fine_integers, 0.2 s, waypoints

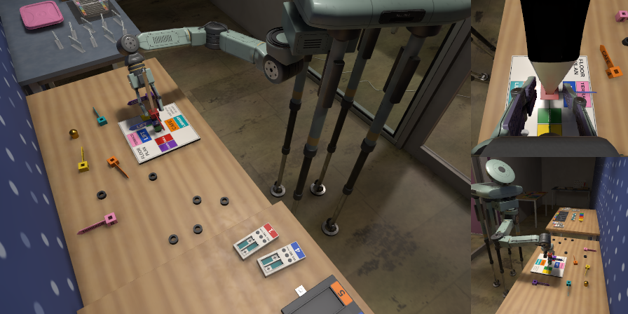R 715 -10 124, -25 52 -82, 90 43 0, 48. Base. Camera 485 966 944, -6 -65 -76, -100 9 0
71510,-963,12372,-13778,-21908,-4361,4833,0,0,0

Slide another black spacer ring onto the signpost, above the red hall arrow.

71673,-1380,12672,-13793,-21910,-4372,4833,-4,9,0
